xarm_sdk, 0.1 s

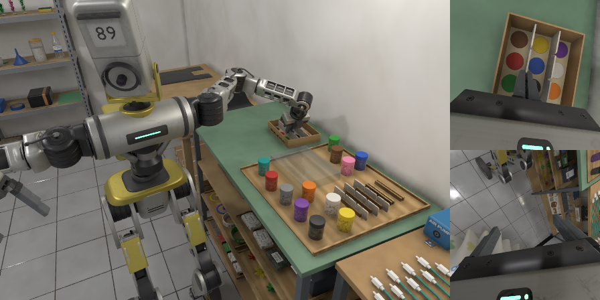R 295 -327 270, 7 44 -90, 28 86 44, 110. L -81 668 34, -50 10 -86, 19 98 0, 2. Base. Camera 919 -166 705, -77 39 -51, 47 88 -5
right.set_servo_cartesian([294.9, -327.0, 269.6, 154.1, -3.8, 163.7])
right.set_gripper_position(850)
left.set_servo_cartesian([-81.1, 667.8, 34.0, 179.9, -30.8, 169.1])
left.set_gripper_position(18)
base.move(0.0, 0.0, 0.0)

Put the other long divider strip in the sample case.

right.set_servo_cartesian([301.8, -309.9, 267.1, 154.1, -4.3, 167.2])
left.set_servo_cartesian([-81.1, 667.7, 33.4, 180.0, -30.7, 168.9])
left.set_gripper_position(2)
